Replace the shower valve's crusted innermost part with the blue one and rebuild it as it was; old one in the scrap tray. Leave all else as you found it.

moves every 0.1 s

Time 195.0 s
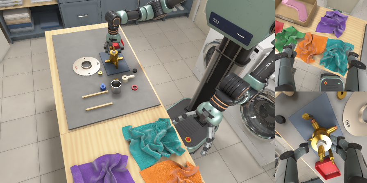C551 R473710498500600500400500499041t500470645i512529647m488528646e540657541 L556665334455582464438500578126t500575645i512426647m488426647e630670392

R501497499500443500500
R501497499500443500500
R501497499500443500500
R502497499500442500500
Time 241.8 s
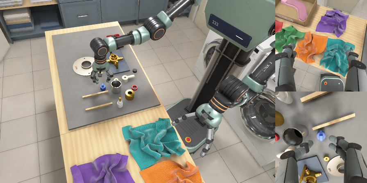C551 R461713439499600500400499491041t500471646i512528647m488528647e530651481 L557668334455581464438500578126t500575645i512426647m488426647e630673392

R501506500
R502509501500500499500t500505500i500495500m500495500
R502511501t500505500i500495500m500495500
R501512501t500505500i500495500m500495500
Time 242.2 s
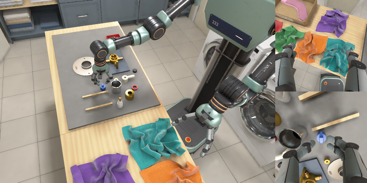C551 R461717439501600500400501491028t500477645i512522647m488522647e529650480 L557668334455581464438500578126t500575645i512426647m488426647e630673392

R501512501t500505500i500495500m500495500
R502510501t500505500i500495500m500495500
R502507501t500505500i500495500m500495500
R502503500t500505500i500495500m500495500
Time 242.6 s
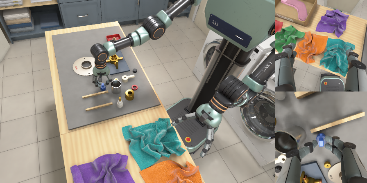C551 R461721439501600500400501491018t500482645i512517647m488517647e529649479 L557668334455581464438500578126t500575645i512426647m488426647e630673392

Rt500505500i500495500m500495500
Rt500505500i500495500m500495500
R501499501t500505500i500495500m500495500
Rt500501500i500495500m500497500
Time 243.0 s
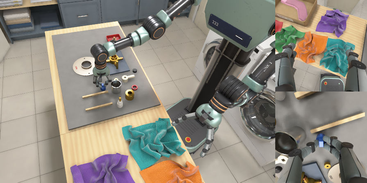C551 R461722439500600500400500491009t500487646i512512647m488512647e529648479 L557668334455581464438500578126t500575645i512426647m488426647e630673392

Rt500507497i500495498m500494498
R502497502t500515493i500489495m500489495
R502489502t500522488i500485492m500484492
R501479502t500521489
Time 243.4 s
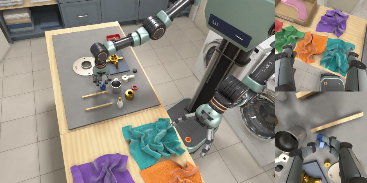C551 R461719439500600500400500491001t500491644i512507645m488511646e529649480 L557668334455582464438500578126t500575645i512426647m488426647e630673392

R502475506500499501500i500486494m500484493
R504475513500498501500i500491497m500482492
R506477522500496500500t500512494i500496499m500486494
R506479529500495500500t500512495
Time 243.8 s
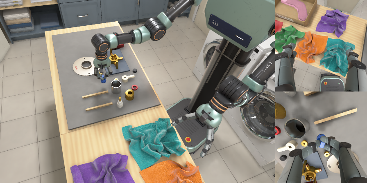C551 R463709445500600500401500487001t500491644i512506645m488511646e531655485 L557668334455582464438500578126t500575645i512426647m488426647e630673392

R508481537500495500500t500513494
R509483543500495500500t500515493i500494497m500484493
R510485548500495500500t500517491i500492496m500483492
R510486550500494500500t500518491i500491496m500482492
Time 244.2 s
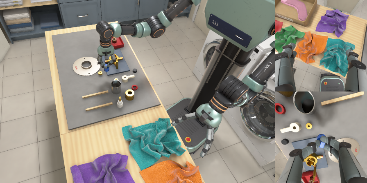C551 R466703463499600500402499479001t500491644i512506645m488511646e533662501 L557668334455582464438500578126t500575645i512426647m488426647e630673392

R510489552500494500500
R510492552500494500500
R510496548500495500500t500515492i500494497m500483492
R509499545500495500500t500512494i500496499m500486494
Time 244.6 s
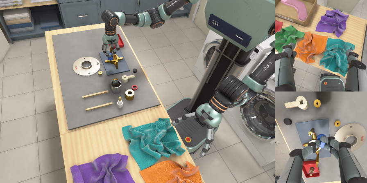C551 R470700482498600499404498472001t500491644i512506645m488511646e535662525 L557668334455581464438500578126t500575645i512426647m488426647e630673392

R508503539500495500500
R508507534500495500500i500496499
R506509525500496500500
R504509517500497500500
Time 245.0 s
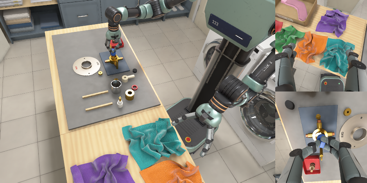C551 R473704496498600499406498465001t500491644i512507645m488511646e538657542 L557668334455581464438500578126t500575645i512426647m488426647e630673392

R503505508
R502501502
hold
hold
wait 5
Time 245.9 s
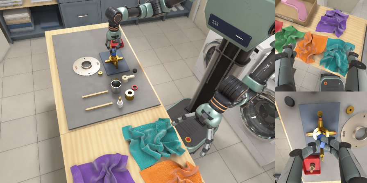C551 R473705498498600499407498464001t500491644i512507645m488511646e538656545 L557668334455581464438500578126t500575645i512426647m488426647e630673392

R502499499500495501500
R503500499500487502500
R505501499501481504500
R505501500501479504500
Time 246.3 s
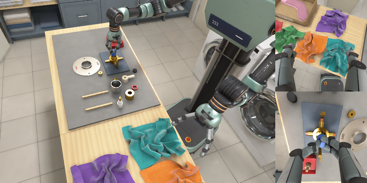C551 R474705497496600499413496451001t500491644i512507645m488511646e539657546 L556668334455582464438500578126t500575645i512426647m488426647e630673392

R504501500501483503500m500485493
R503502500500491502500
R502503499
R501503500500500500500
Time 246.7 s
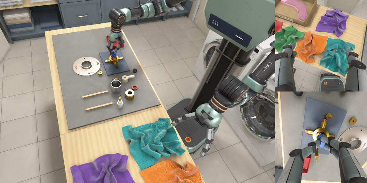C551 R474707497492600499422493437001t500491644i512507645m488511646e541657547 L557668334455582464438500578126t500575645i512426647m488426647e630673392

R501504500
R501504500
R502504501
R504504502
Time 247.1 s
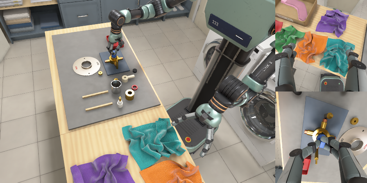C551 R474709497493600499422494438001t500491644i512507645m488511646e541658546 L557668334455581464438500578126t500575645i512426647m488426647e630673392

R504506501m500484493
R503508501t500515493i500494498m500482492
R502510501t500516492i500492497m500481491
R502511501t500517491i500492496m500480490
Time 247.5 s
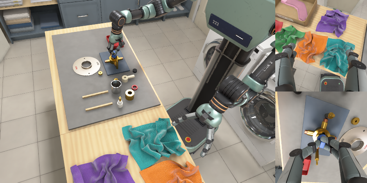C551 R475710497492600499422493438001t500491644i512506645m488511646e542658547 L557668334455581464438500578126t500575645i512426647m488426647e630673392

R502512500m500481491
R502512500i500493497m500482492
R502513500
R502513501
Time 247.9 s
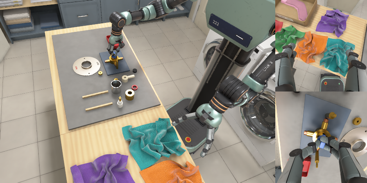C551 R475712497492600499422493438000t500491644i512506645m488511645e542659546 L557668334455581464438500578126t500575645i512426647m488426647e630673392

R503512501
R503513501t500518491i500489495m500484494
R499500501500500500500
R499500500500500499500
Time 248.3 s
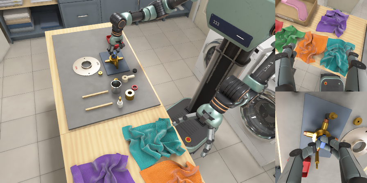C551 R475712497491600500422493437000t500492644i512506645m488512646e543660545 L557668334455581464438500578126t500575645i512426647m488426647e630673392

hold
hold
hold
hold
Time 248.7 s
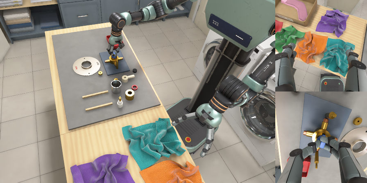C551 R474712497492600500422494437000t500491644i512506645m488512646e542660545 L557668334455581464438500578126t500575645i512426647m488426647e630673392

hold
R501502499499500499500
R502505500
R502507500
R503509500
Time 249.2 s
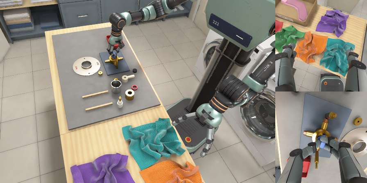C551 R474713497492600499422493437000t500491644i512506645m488512646e542659545 L557668334455581464438500578126t500575645i512426647m488426647e630673392

R503511501
R503513501
R504514502
R505514502
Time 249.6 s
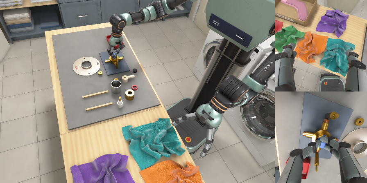C551 R474714497492600499423493437000t500492644i512506645m488512646e543660545 L557668334455581464438500578126t500575645i512426647m488426647e630673392

R505514502
R505516502
R505518503
R506520503
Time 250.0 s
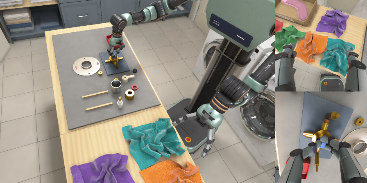C551 R475715498490600499423492437000t500493643i512506645m488513646e543660545 L557668334454581464438500578126t500575645i512426647m488426647e630673392

R506522503
R498501501500500500500
hold
hold
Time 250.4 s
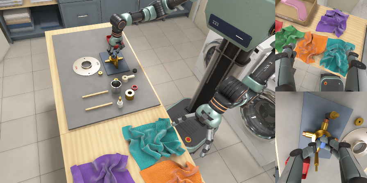C551 R474714497491600499423492437000t500492644i512505645m488513646e543660546 L556668334455582464438500578126t500575645i512426647m488426647e630673392

hold
hold
hold
R499500501
R499498500
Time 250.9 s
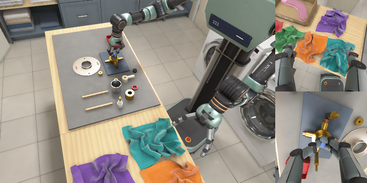C551 R474714498491600499423492437000t500492644i512505645m488513646e543660546 L557668334455581464438500578126t500575645i512426647m488426647e630673392

R499497500
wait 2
Rt500513494i500493496m500486495
R499499500t500504498i500497499m500495499
R499498500t500499500i500501500m500501500
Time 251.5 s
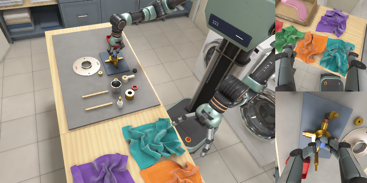C551 R474714497491600499423492437001t500491644i512505645m488513647e543660546 L557668334455581464438500578126t500575645i512426647m488426647e630673392

Rt500498500i500502500m500502500
R500498501t500497500i500504500m500503500
R500497501t500496500i500505500m500504500
R500496501t500486501i500517501m500512500
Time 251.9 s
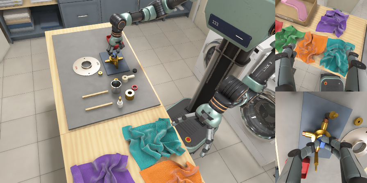C551 R474714497491600499423492437007t500488644i512508645m488516647e543660546 L557668334455582464438500578126t500575645i512426647m488426647e630673392

R500495500500500500500t500478501i500529501m500519500
R502492494500496500500t500473501i500540499m500525500
R504488486501492500500t500479500i500526499
R507484475501486500500i500511500m500511499
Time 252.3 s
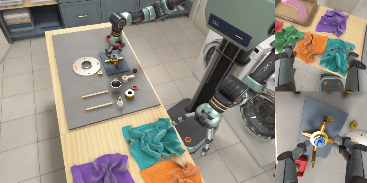C551 R474710494491600499428493431065t500460646i512544645m488540647e542660544 L557668334455581464438500578126t500575645i512426647m488426647e630673392

R508482465502482499500i500500501
R510482455502479499500
R511484448502478499500m500501500
R512488442502477499500
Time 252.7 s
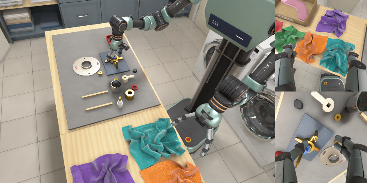C551 R478704475493600499452495413068t500457645i512543647m488542646e542667526 L556668334455582464438500578126t500575645i512426647m488426647e630673392

R513492437502477499500
R514495434502477499500
R514497433502477499500
R514499432501477499500
